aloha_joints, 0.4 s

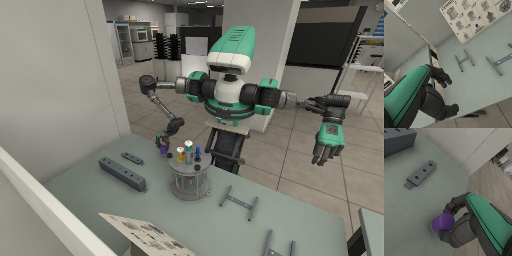R joints 114 61 -129 133 68 -102 168, 341 -296 61, 1 0 -100, -8 -100 0, 34, tips 15 21 124, 25 71 125, 6 70 125, -10 40 61, -21 39 55. L joints 120 122 -86 132 89 -76 11, 340 441 263, 0 -1 -100, -100 -1 0, 46, tips 15 -16 124, 24 -77 125, 6 -77 125, -10 -40 66, -22 -39 60. Torso joints 216. Base. Camera 1019 253 703, -76 -40 -51, -46 89 -1
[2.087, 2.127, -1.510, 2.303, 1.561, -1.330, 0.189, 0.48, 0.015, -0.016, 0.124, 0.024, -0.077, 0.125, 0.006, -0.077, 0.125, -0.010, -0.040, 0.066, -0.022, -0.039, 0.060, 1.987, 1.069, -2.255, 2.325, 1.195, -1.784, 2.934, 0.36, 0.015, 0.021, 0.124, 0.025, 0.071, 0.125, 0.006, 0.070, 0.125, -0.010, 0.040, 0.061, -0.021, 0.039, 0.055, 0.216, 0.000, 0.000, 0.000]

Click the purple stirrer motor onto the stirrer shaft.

[2.087, 2.129, -1.510, 2.304, 1.561, -1.330, 0.188, 0.48, 0.015, -0.017, 0.124, 0.024, -0.077, 0.125, 0.006, -0.077, 0.125, -0.010, -0.041, 0.066, -0.021, -0.039, 0.060, 2.006, 1.083, -2.241, 2.339, 1.212, -1.805, 2.923, 0.20, 0.017, 0.044, 0.118, 0.022, 0.057, 0.122, 0.006, 0.058, 0.121, -0.010, 0.041, 0.057, -0.021, 0.041, 0.052, 0.216, 0.000, 0.000, 0.000]
